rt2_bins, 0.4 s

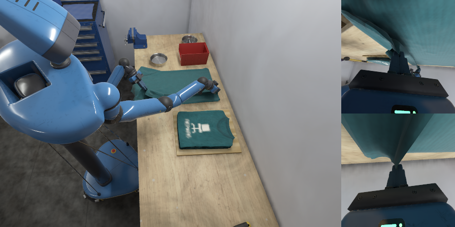R 873 -310 937, 72 -20 -67, 28 96 0, 2. L 460 48 960, 20 -67 -72, 96 29 0, 4. Base. Camera -82 -768 1991, 41 41 -81, 73 -68 3

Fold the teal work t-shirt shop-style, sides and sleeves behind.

0 132 133 118 126 125 135 247 137 140 108 141 132 132 239 128 128 128
